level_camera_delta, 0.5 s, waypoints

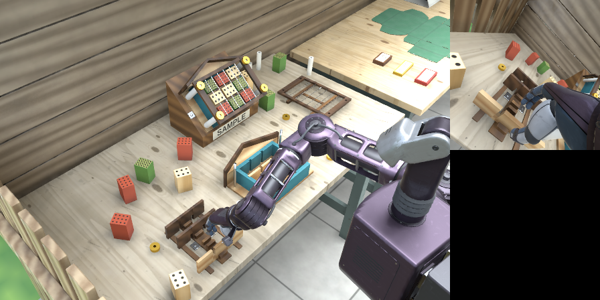R -16 986 727, 1 100 1, -71 0 70, 44, tips 12 11 104, 20 68 105, 5 68 105, -8 34 55, -18 33 50. Base. Camera 1076, 0 67 74, 100 0 0

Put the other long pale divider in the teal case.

R500505501500500501501t500500500m500500500r500500500l500499499 B500500500
